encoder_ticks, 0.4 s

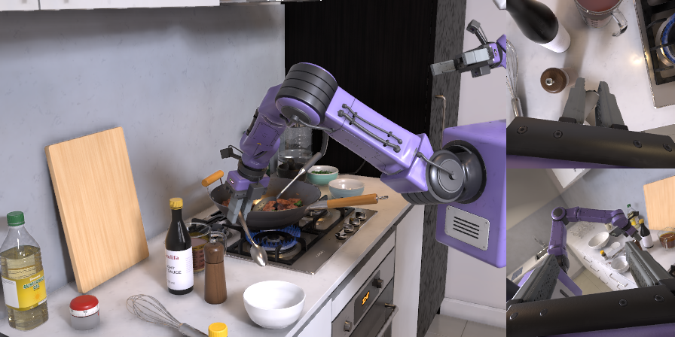R joints 155 73 54 121 25 -59 148, 364 -97 546, -5 99 -9, 95 2 -33, 94. L joints 162 50 0 109 89 53 22, 518 433 197, 33 14 -93, 14 -98 -10, 19. Torso joints 840. Camera -727 1052 700, 85 -46 -27, -48 -88 -2
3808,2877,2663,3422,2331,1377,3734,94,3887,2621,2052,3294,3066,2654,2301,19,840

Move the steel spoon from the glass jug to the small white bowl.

3807,2876,2663,3422,2331,1377,3733,94,3934,2646,1906,3408,2974,2616,2402,0,841
